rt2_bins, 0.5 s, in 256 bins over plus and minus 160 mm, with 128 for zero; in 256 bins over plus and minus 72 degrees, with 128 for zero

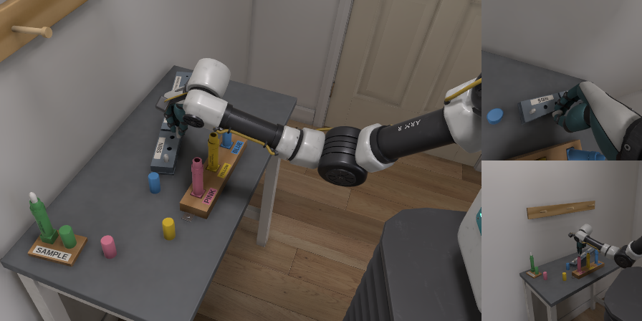R 569 -457 108, 0 -1 -100, 70 -71 1, 4, tips 15 36 124, 24 55 126, 6 53 125, -9 41 60, -21 40 54. Base. Camera 377 353 833, 3 -71 -71, -99 -10 5

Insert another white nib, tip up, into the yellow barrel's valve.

0 74 151 180 128 128 128 255 128 128 128 128 128 128 128 128 128 127 129 127 128 128 128 128 128 128
